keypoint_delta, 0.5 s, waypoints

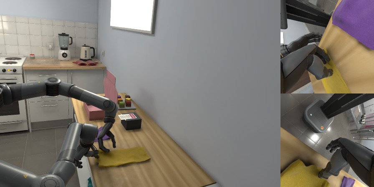R -211 687 877, 34 80 50, -87 46 -15, 79, tips 15 -1 124, 28 94 124, 6 95 124, -17 95 121. L -109 651 954, 54 78 -32, 78 -32 55, 28, tips 17 -25 123, 25 -69 125, 6 -69 124, -15 -69 121. Base. Camera 1478, 3 32 95, 100 -9 0

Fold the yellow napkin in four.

R504501483485510497512494501t503505501i500500500m500500500r500500500 L500502500504499503497502498t500500500i500496500m500500500r500500500 B500500500
